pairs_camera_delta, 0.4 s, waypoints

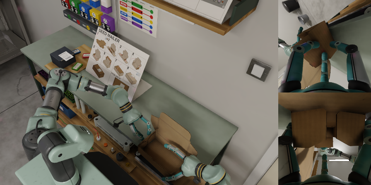R 149 302 1159, -67 -13 73, -74 4 -67, 142, tips 0 -84 146, 85 51 136, -63 36 148. L 21 211 1240, 51 85 15, -49 15 86, 33, tips 0 24 146, 20 -13 146, -22 -13 147. Base. Camera 1106, 0 -69 -72

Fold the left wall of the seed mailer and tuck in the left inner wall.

R: position x=+0 y=+0 z=+0 rotation rx=-0.1 ry=+0.4 rz=+0.0 grip=-6 thumb thumb_x=+0 thumb_y=+12 thumb_z=+3 index index_x=-10 index_y=-6 index_z=+5 middle middle_x=+5 middle_y=-3 middle_z=+1 | L: position x=+4 y=+10 z=+2 rotation rx=+13.9 ry=-9.7 rz=+9.7 grip=+6 thumb thumb_x=+0 thumb_y=-1 thumb_z=+0 index index_x=+5 index_y=-2 index_z=+2 middle middle_x=-4 middle_y=-2 middle_z=+1 | base forward=+0 left=+0 turn_left=+0.0
